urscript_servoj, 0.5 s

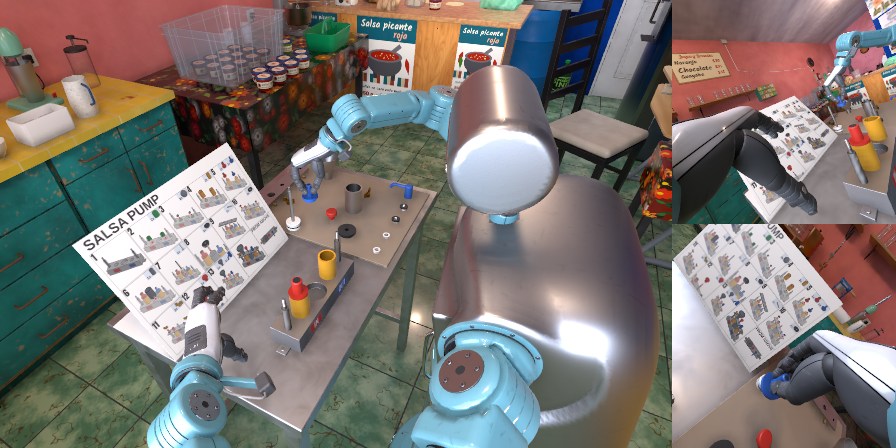R joints 108 60 -82 117 71 -75 49, 533 -234 164, 0 0 -100, 98 19 0, 4, tips 15 37 124, 22 55 125, 4 57 125. L joints 63 78 -51 120 127 -28 -25, 488 193 175, 15 -62 -77, -64 53 -56, 96, tips 15 12 123, 21 -106 124, 4 -106 125. Torso joints 225. Base. Camera 153 509 730, 30 -71 -63, -93 -36 -3
servoj([1.8813, 1.0419, -1.4343, 2.0505, 1.2427, -1.3148, 0.8590]) # right
rq_move(244) # right
set_thumb([0.015, 0.037, 0.124]) # right
set_index([0.022, 0.055, 0.125]) # right
set_middle([0.004, 0.057, 0.125]) # right
servoj([1.0911, 1.3619, -0.8856, 2.0910, 2.2086, -0.4903, -0.4400]) # left
rq_move(0) # left
set_thumb([0.015, 0.012, 0.123]) # left
set_index([0.021, -0.106, 0.124]) # left
set_middle([0.004, -0.106, 0.125]) # left
set_torso([0.225])
set_base([0.000, 0.000, 0.0000])

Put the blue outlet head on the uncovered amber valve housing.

servoj([1.9683, 0.8028, -1.4074, 2.2708, 1.2465, -1.5485, 1.3030]) # right
rq_move(255) # right
set_thumb([0.016, 0.053, 0.118]) # right
set_index([0.020, 0.045, 0.121]) # right
set_middle([0.004, 0.050, 0.122]) # right
servoj([1.0894, 1.3625, -0.8854, 2.0910, 2.2105, -0.4895, -0.4428]) # left
